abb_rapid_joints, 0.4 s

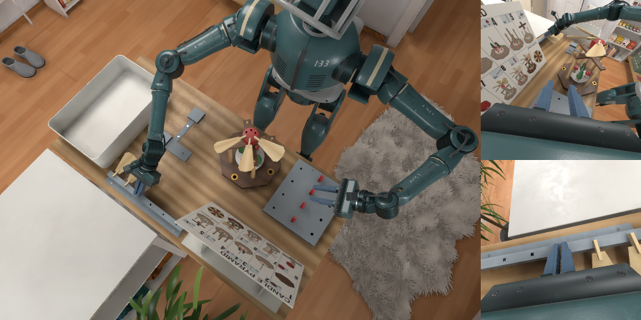R joints 75 41 -97 60 -127 34 51, 705 -353 867, 70 -8 -71, -12 -99 0, 5. L joints 84 76 -86 102 -35 58 -72, 454 228 1069, 14 -87 -47, -99 -17 1, 29. Torso joints 411. Base. Camera 801 152 2078, -31 -17 -94, -48 88 -1
T_ROB_R: MoveAbsJ [75.2,40.6,-97.5,60.1,-127.0,33.5,50.8], vmax, fine, tool0;
T_ROB_R: g_MoveTo 4.8;
T_ROB_L: MoveAbsJ [84.2,75.5,-86.5,102.0,-34.6,58.0,-72.4], vmax, fine, tool0;
T_ROB_L: g_MoveTo 28.9;
Set_torso [411.1];
Set_base [0.0,0.0,0.0];

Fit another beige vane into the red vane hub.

T_ROB_R: MoveAbsJ [78.0,43.8,-96.8,65.9,-125.8,36.5,49.1], vmax, fine, tool0;
T_ROB_R: g_MoveTo 0.0;
T_ROB_L: MoveAbsJ [84.2,75.6,-86.4,102.1,-34.6,58.0,-72.4], vmax, fine, tool0;
Set_base [-0.1,-0.1,0.0];
